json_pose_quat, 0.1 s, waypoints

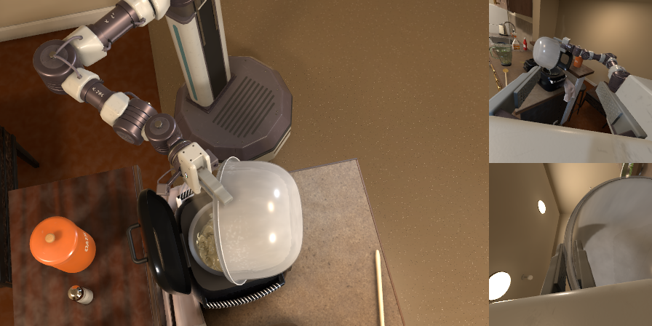R 515 -621 1382, 96 -26 13, 9 -18 -98, 15. L 375 43 1427, -2 -100 -7, -100 2 1, 104. Camera 737 -814 2407, -23 26 -94, 83 56 -5
{"right": {"position": [0.515, -0.621, 1.382], "rotation": [0.409, -0.438, 0.491, -0.632], "gripper": 0.015}, "left": {"position": [0.375, 0.043, 1.427], "rotation": [0.488, 0.515, -0.520, 0.476], "gripper": 0.104}}

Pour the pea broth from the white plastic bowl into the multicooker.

{"right": {"position": [0.506, -0.628, 1.382], "rotation": [0.417, -0.416, 0.496, -0.638], "gripper": 0.000}, "left": {"rotation": [0.488, 0.514, -0.520, 0.477]}}
